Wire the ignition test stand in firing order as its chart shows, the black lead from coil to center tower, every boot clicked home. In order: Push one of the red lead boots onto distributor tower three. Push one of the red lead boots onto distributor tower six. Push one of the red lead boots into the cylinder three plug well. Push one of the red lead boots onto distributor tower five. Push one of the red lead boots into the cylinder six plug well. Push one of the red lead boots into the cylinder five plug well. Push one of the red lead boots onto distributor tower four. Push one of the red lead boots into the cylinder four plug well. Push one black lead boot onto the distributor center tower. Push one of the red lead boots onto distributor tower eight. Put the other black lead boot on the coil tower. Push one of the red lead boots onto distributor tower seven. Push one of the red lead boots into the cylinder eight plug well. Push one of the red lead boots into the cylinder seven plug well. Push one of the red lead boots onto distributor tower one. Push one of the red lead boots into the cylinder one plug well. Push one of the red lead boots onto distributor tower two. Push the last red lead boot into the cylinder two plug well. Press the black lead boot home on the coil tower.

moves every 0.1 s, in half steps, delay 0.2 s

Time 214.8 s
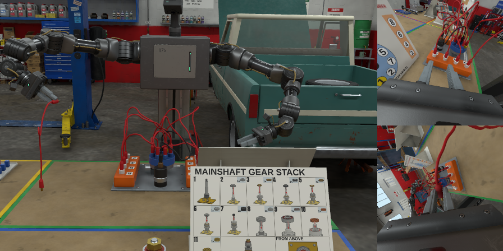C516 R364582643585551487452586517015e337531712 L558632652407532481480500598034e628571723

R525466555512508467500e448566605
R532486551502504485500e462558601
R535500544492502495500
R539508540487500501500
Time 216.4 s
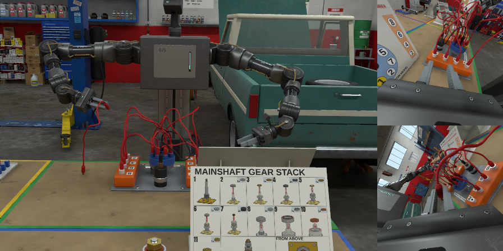C516 R412605688595518473468558425015e323550752 L558632652407532481480500598034e628571723

R595572521438496517500e525578423
R597570513448498516500e535586417
R601564503465508512500
R601556492484526508500
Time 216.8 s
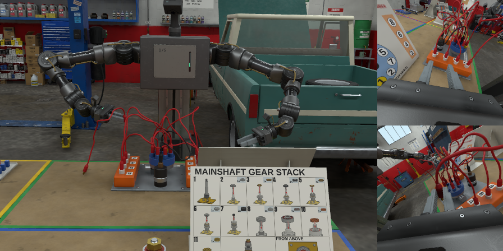C516 R432620693594515468466513407015e328566735 L558632652407532481480500598034e628571723

R597542475493542504500
R593530461498552501500
R576522452500546500500
R558514450502532499500
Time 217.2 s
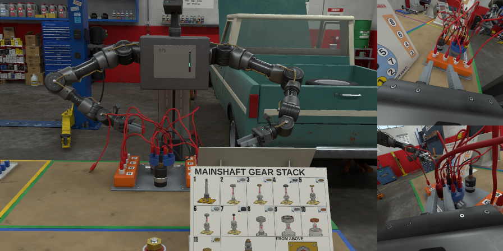C516 R454631690584515448448499415015e344594725 L558632652407532481480500598034e628571724

R540508451500518500500e557546474
R526504458
R513502471
R504500488
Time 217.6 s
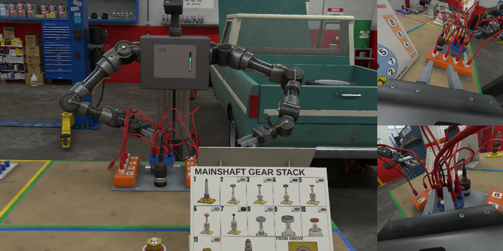C516 R465634680572515432432500427015e357606720 L558632652407532481480500598034e628571723

hold
hold
hold
hold
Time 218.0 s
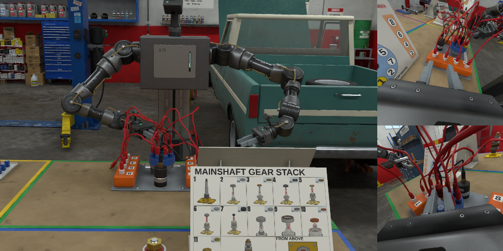C516 R466634677572515432431500427015e358606719 L558632652407532481480500598034e628571723

hold
hold
R501502502
R505514508
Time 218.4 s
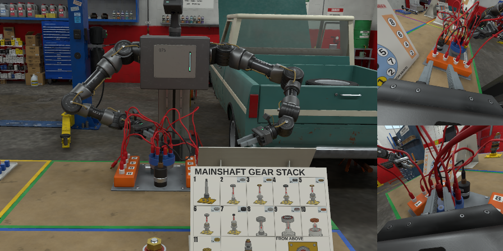C516 R467634677572515432431500427015e358606719 L558632652407532481480500598034e628571723

R510526515
R508526514499500498500
R503520505
R500512500
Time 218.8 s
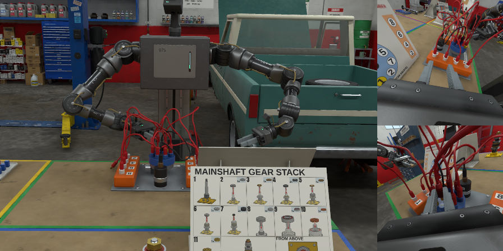C516 R468638679572514432431500427015e360609721 L558632652407532481480500598034e628571723

R500510500
R500512500
R500512500
R500512500
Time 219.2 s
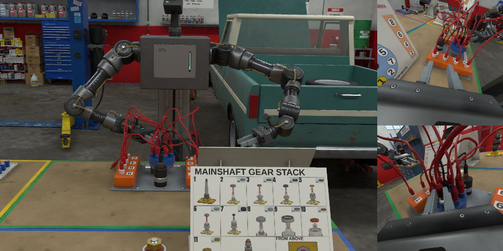C516 R468640679572514432431500427015e360610722 L558632652407532481480500598034e628571723

R502514499
R502510499501500502500
hold
hold
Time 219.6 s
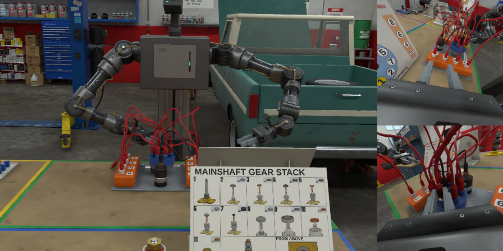C516 R468643679572513432431500427015e361611722 L558632652407532481480500598034e628571723

R502502499
R502504499
R502508499
R500516500501500502500
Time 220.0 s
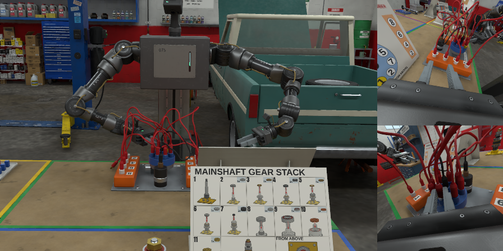C516 R468643679572514432431500427015e361611722 L558632652407532481480500598034e628571723

R500522500502500503500
R500524500505500504500
R500522500
hold
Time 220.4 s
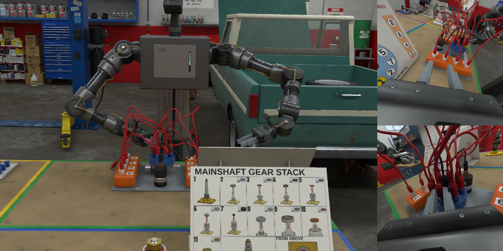C516 R468645679572513432431499427015e361612722 L558632652407532481480500598034e628571723

hold
R500506500502498503500
R500498500
R500496500501500502500
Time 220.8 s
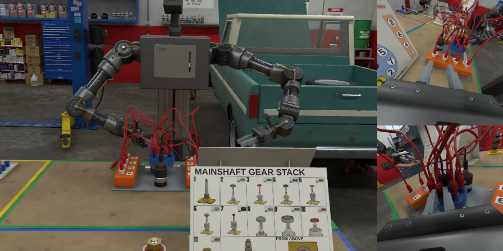C516 R468645679572513432431500427015e361612722 L558632652407532481480500598034e628571723

hold
hold
hold
R500504500e503500493
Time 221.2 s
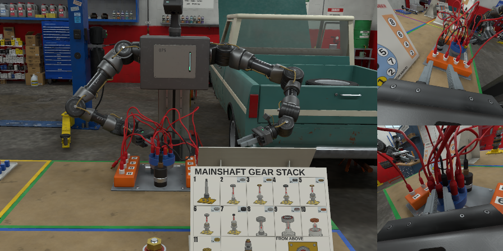C516 R468645679572515432431499427015e361611722 L558632652407532481480500598034e628571723

R500510500
R500506500
R500502500501500502510
R500502500501500502507
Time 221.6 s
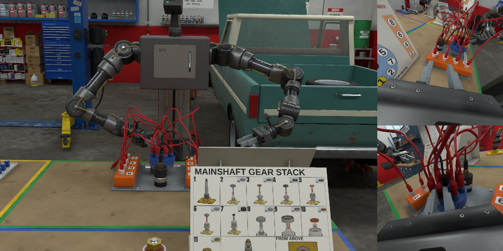C516 R468645679572513432431500427015e362611722 L558632652407532481480500598034e628571723

hold
hold
R498498504
R486494516
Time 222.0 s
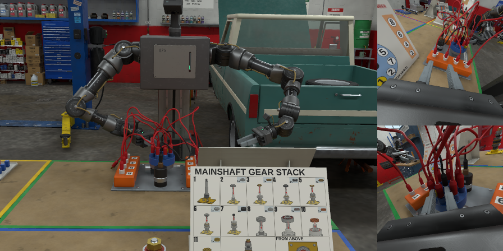C516 R468645679572514432431499427022e361611722 L558632652407532481480500598034e628571723

R473490529
R464490541500498500500
R460492549501494502512
R461492550503480505500
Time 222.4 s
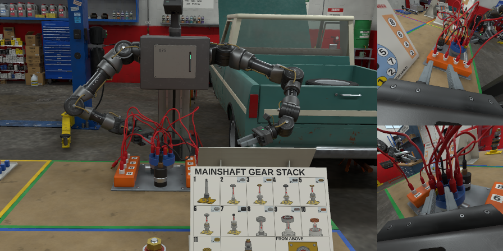C516 R463643685572514432432499427022e357609726 L558632652407532481480500598034e628571724

R461494548506464510500
R459496544507448515500
R454498547508436516500e436372469
R448498544510436515500
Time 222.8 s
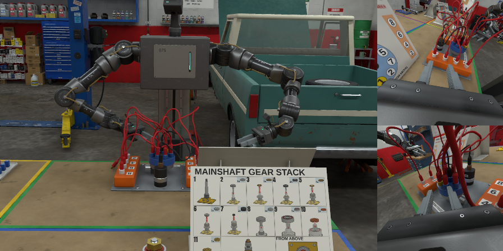C516 R455642695585522451451498413034e343593726 L558632652407532481480500598034e628571724

R442500539508446514500
R430502532506464510500
R417502521504482510500
R399510504501490521500
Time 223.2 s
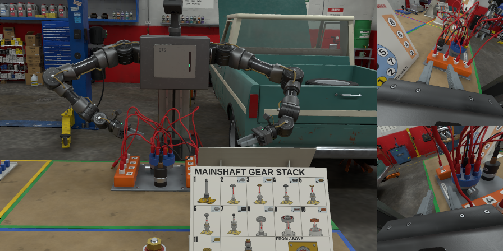C516 R442641703594532486486500401034e334573725 L558632652407532481480500598034e628571723

R387520488502492534500
R394532467502492548500
R416540451504492559500
R450540442503490566500e516478443
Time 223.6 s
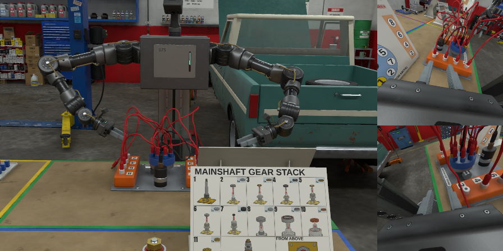C516 R420645702585552492492498400034e328561734 L557632652407532481480500598034e628571723

R478538438504490563500
R499538434503490557500
R510538440502492546500
R512536455500496531500
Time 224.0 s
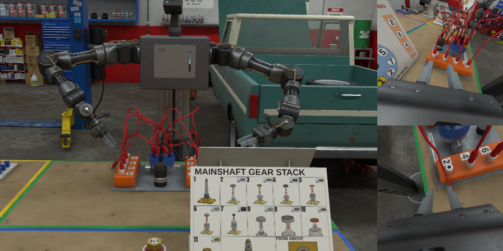C516 R414654690555583499499500400034e333558718 L558632652407532481480500598034e628571724

R509532476500498514500
R502520492
hold
hold
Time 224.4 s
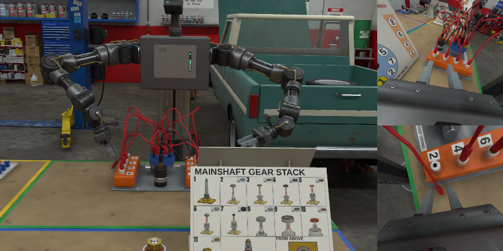C516 R416660683543590501502500400034e341560706 L558632652407532481480500598034e628571723

hold
R502500499
hold
hold
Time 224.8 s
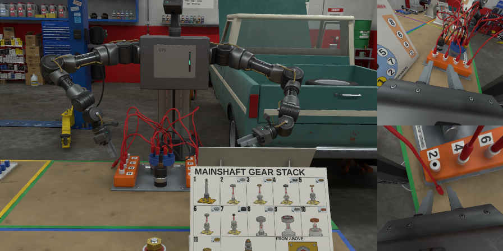C516 R416660683543590501502500400034e341560706 L558632652407532481480500598034e628571723

hold
R501508502500488507500
R502516503498476513500
R504518502498470515500
R502520503498472513500
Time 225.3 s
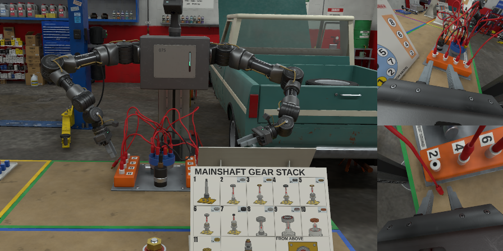C516 R416661684540591503507500400034e344561703 L557632652407532481480500598034e628571723

R501526502500484507500
R499534503499494503500e518514484
R499532503
R500522500
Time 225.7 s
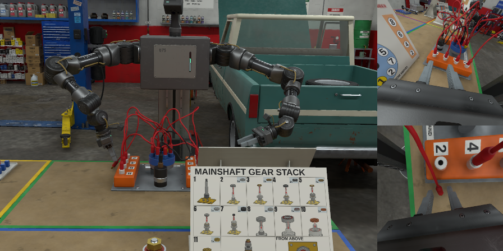C516 R416667684533594508523500403034e349563697 L558632652407532481480500598034e628571723

R500512500
hold
hold
R500498500500500500466
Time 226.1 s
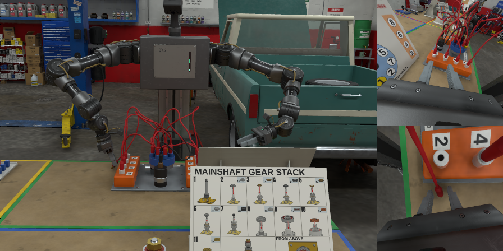C516 R416671684533594507523500403034e350565697 L558632652407532481480500598034e628571723

hold
R500500500
hold
hold
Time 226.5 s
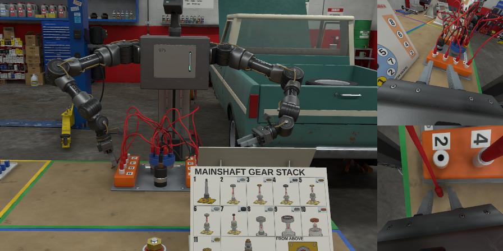C516 R416671684532594507523500403023e350565697 L558632652407532481480500598034e628571723

hold
R500498500
R500488500
R500474500
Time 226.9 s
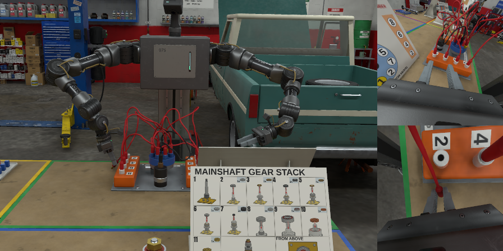C516 R416671684532594507523500403015e350565697 L558632652407532481480500598034e628571723

R500460500
R500456500
R500470500
hold
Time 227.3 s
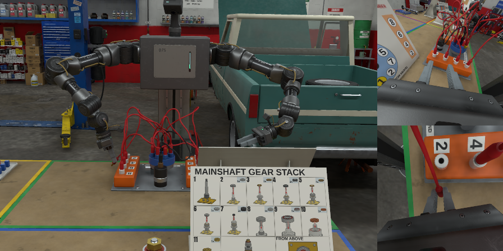C516 R416665684533594507523499403015e348560698 L558632652407532481480500598034e628571723

hold
hold
hold
hold
